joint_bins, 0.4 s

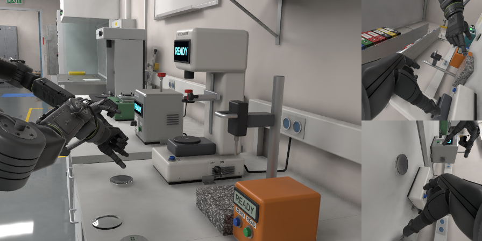R joints 51 48 -74 126 19 -54 -3, 499 -85 111, 68 -18 -71, 27 96 1, 60, tips 13 -11 103, 13 88 104, 5 37 62, -9 33 56, -18 33 51. L joints 59 68 -88 113 56 24 -14, 513 136 171, 70 -52 -50, -5 65 -75, 61, tips 13 10 103, 13 -89 104, 5 -37 63, -8 -34 55, -18 -33 50. Torso joints 795. Camera 325 -1039 408, 32 93 -19, 95 -32 3

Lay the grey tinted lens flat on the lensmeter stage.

121 89 122 110 106 110 134 190 128 128 128 128 128 128 128 128 128 128 128 128 128 128 128 128 128 128 128 128 128 128 191 128 128 128 128 128 128 128 128 128 128 128 128 128 128 128 128
